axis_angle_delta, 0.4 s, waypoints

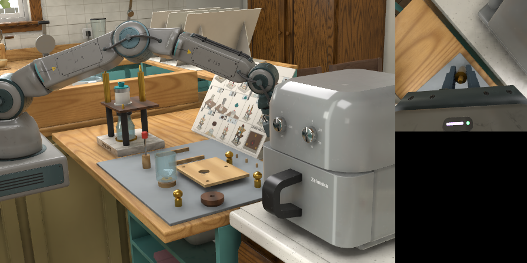R 677 -462 973, 28 -21 -94, -59 -80 0, 21. Base. Camera -154 -1482 1422, 46 85 -27, 87 -48 -5

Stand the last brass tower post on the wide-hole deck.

position: 0.0 0.1 2.4; rotation: 0.89 0.29 0.35 0.6; gripper: 0.0
base: 0.0 0.0 0.0
